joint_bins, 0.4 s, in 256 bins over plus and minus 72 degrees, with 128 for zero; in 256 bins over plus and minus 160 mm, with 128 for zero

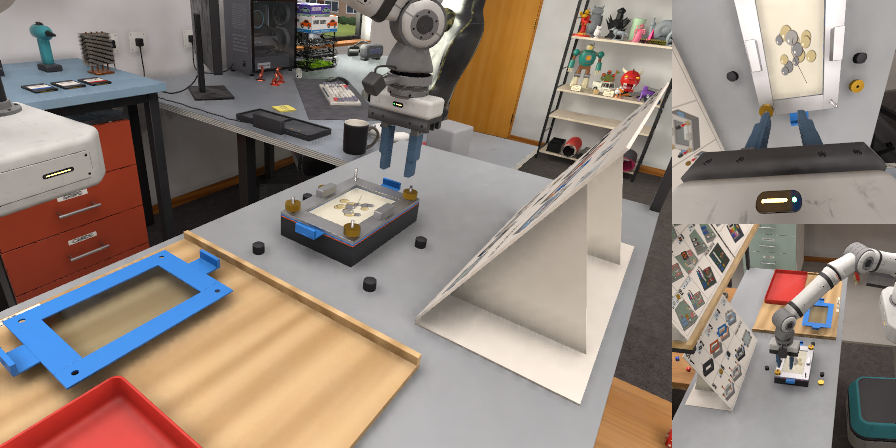R joints -39 58 60 0 63 137, 605 445 97, -1 0 -100, -99 14 1, 38. Torso joints 569. Base. Camera 881 -238 369, -44 77 -47, 85 52 6

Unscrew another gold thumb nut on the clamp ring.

130 136 114 128 134 155 88 128 128 128 128
